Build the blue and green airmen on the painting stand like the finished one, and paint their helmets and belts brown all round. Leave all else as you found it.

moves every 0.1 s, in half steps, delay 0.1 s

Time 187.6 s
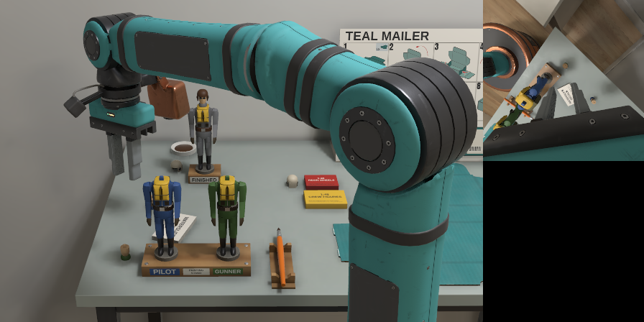C528 R454641499502599488412507546030

R488586491489418511500
R493588486489424511500
R496578484491436510500
R500560485492454508500
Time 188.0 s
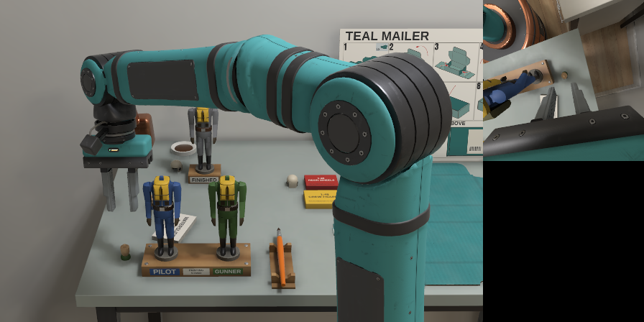C528 R452657497503598481400503498030

R501538490495474505500
R501518496497488503500
hold
R502498499
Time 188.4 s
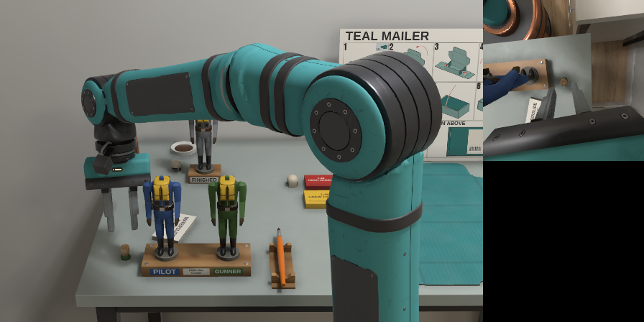C528 R451663496503598479401500485030

hold
hold
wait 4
R501516496500502500500
R500534492
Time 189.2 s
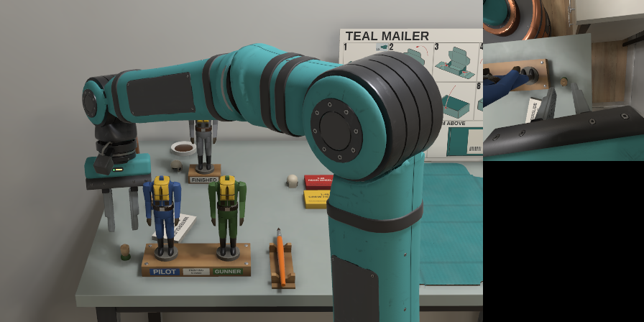C528 R452662496503598479401500486030

R501546490
R501542490
R502534492
R502524494502502501500
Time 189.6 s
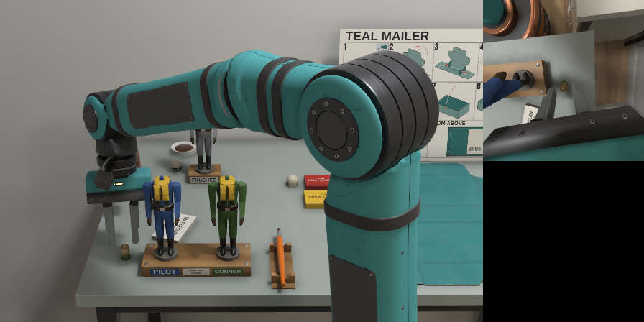C528 R451671494503598479401500487030

R503512497
hold
hold
R501498498500500500470
